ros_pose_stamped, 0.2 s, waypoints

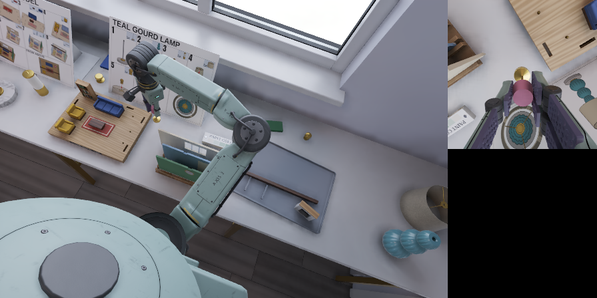R 642 238 131, 0 0 -100, 54 84 -1, 23. Base. Camera 211 -86 911, 44 4 -90, 34 -93 12
pose: {position: {x: 0.6424, y: 0.2381, z: 0.1311}, orientation: {x: -0.284, y: -0.959, z: 0.002, w: 0.002}}
gripper: {position: 0.0233}
base: {forward: 0.0000, left: 0.0000, turn_left: 0.000}

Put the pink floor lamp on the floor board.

pose: {position: {x: 0.6385, y: 0.2942, z: 0.1295}, orientation: {x: -0.265, y: -0.964, z: -0.002, w: 0.000}}
gripper: {position: 0.0157}
